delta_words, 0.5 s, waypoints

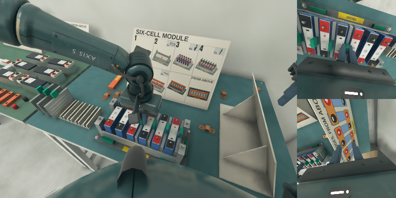R 377 259 225, 0 100 0, 91 0 -42, 33. L -21 381 254, 1 100 1, -94 0 35, 8. Base. Head -5 47. Camera 491, 0 73 68, 100 0 0

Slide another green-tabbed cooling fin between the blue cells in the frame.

R right 0 tipaway 0 L down 2 cw 1 open 10 B500500500
